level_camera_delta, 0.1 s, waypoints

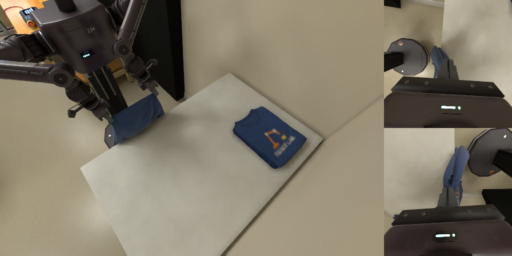R -394 713 503, 20 98 6, -66 9 75, 3. L -194 713 678, 27 96 12, 66 -10 -75, 3. Base. Camera 942, 0 84 54, 100 0 0

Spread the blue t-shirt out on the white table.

R522519474497500498497 L522519475503500501497 B500499500
